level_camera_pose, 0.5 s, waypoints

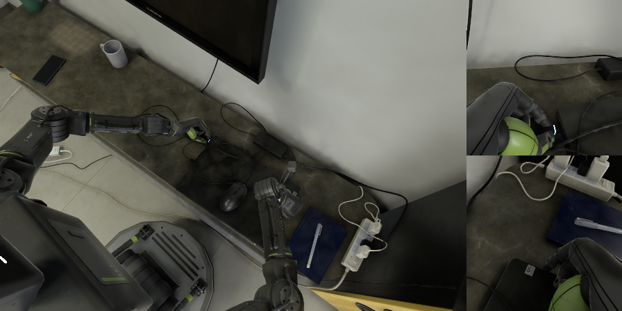R 197 1004 254, 2 91 41, 80 23 -55, 46, tips 15 1 124, 15 79 126, 6 44 74, -10 40 66, -21 39 59. L -103 1015 484, 54 77 -34, -49 -5 -87, 0, tips 15 -41 122, 16 -59 125, 6 -45 63, -10 -43 56, -22 -41 51. Camera 1029, 0 93 38, 100 0 0
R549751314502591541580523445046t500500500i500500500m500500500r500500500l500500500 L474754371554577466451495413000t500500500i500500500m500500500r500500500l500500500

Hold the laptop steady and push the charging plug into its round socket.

R549751314502592540580522445030t497513500i502494499 L474754371554577466451496413000t500486494i503519492m500500499r500499499l500499500
